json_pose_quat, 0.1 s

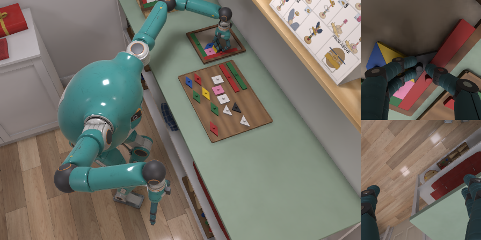R 407 -452 247, 0 0 -100, 0 100 0, 126, tips 0 -75 146, 12 74 147, -12 74 147. L 438 579 34, 0 0 -100, 91 -41 0, 14, tips 0 16 145, 12 -15 146, -12 -15 146. Base. Camera 620 -884 1443, -16 54 -82, 96 26 -1
{"right": {"position": [0.407, -0.452, 0.247], "rotation": [0.000, 0.000, 1.000, 0.000], "gripper": 0.126, "thumb": [0.000, -0.075, 0.146], "index": [0.012, 0.074, 0.147], "middle": [-0.012, 0.074, 0.147]}, "left": {"position": [0.438, 0.579, 0.034], "rotation": [0.001, 0.841, 0.541, 0.001], "gripper": 0.014, "thumb": [0.000, 0.016, 0.145], "index": [0.012, -0.015, 0.146], "middle": [-0.012, -0.015, 0.146]}, "base": [0.000, 0.000, 0.000]}

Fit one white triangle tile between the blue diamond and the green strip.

{"left": {"position": [0.438, 0.579, 0.038]}}
